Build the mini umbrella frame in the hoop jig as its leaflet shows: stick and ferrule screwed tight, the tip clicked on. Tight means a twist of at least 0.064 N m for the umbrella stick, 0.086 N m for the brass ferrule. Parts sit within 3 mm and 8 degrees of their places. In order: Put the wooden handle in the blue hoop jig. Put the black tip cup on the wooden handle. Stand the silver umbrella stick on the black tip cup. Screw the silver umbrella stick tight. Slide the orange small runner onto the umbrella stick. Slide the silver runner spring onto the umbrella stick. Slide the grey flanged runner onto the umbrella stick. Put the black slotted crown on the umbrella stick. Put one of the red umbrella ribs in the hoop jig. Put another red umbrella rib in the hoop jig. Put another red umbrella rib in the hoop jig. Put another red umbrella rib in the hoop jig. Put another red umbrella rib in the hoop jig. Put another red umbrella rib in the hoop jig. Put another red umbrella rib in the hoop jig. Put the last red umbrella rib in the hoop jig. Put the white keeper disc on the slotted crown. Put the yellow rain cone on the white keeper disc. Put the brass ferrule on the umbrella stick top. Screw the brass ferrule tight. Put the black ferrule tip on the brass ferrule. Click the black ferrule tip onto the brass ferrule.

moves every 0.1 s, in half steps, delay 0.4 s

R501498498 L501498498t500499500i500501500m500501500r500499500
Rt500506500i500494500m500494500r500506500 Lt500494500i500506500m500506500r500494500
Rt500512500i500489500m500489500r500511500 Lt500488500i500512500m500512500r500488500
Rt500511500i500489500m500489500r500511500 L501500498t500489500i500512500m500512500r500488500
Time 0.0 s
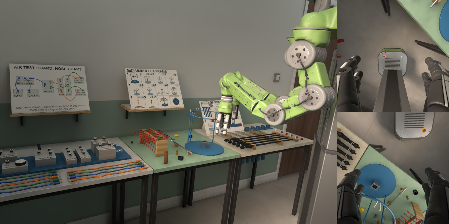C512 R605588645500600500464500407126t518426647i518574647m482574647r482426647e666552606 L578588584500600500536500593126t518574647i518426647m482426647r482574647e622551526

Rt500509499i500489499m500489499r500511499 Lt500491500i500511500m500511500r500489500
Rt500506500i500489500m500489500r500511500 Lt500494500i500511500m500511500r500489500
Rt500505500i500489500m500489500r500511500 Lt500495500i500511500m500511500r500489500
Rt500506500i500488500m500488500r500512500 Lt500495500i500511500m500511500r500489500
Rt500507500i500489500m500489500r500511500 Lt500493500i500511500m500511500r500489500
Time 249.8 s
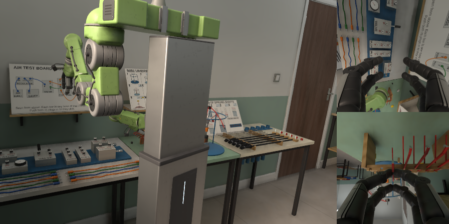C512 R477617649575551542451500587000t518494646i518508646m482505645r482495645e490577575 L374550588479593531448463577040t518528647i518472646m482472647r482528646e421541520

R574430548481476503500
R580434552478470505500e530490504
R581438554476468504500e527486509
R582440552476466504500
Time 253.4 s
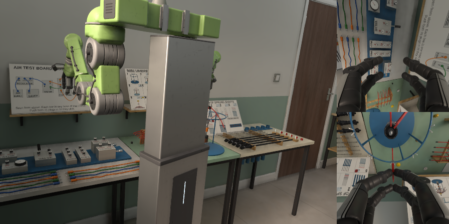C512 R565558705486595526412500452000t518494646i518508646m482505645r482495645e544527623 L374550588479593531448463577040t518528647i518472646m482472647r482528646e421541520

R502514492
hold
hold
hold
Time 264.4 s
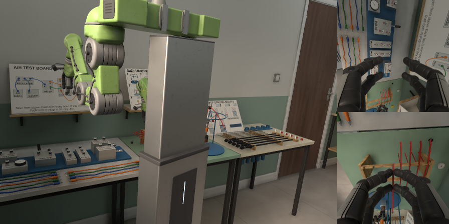C512 R478604659518597513453497588000t518494646i518508646m482507646r482492646e499572585 L374550588479593531448463577040t518528647i518472646m482472647r482528646e421541520

R575426544507512504500
R575426544507512504500
R578428541507512504500
R582430534507510504500
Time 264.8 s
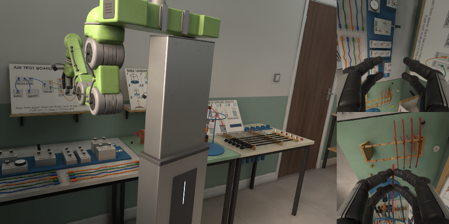C512 R491587667517598513460495592000t518494646i518508646m482507646r482492646e501561592 L374550588479593531448463577040t518528647i518472646m482472647r482528646e421541520

R589438523507510506500
R597444517506512508500
R600448512506512508500
R603450510506512510500
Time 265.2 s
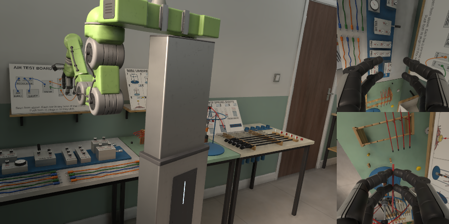C512 R508573677515598516468490594000t518494646i518508646m482507646r482492646e506551600 L374550588479593531448463577040t518528647i518472646m482472647r482528646e421541520

R605454502506514516500
R607458495505516522500
R608466483500522533500
R610472473497526543500
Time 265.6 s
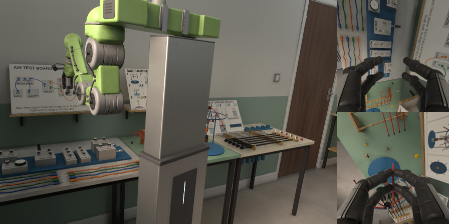C512 R528561681510598519477484596000t518494646i518508646m482507646r482492646e515542604 L374550588479593531448463577040t518528647i518472646m482472647r482528646e421541520

R612476467496528547500
R611478471495528544500
R609484485491526535500
R607492503490522524500
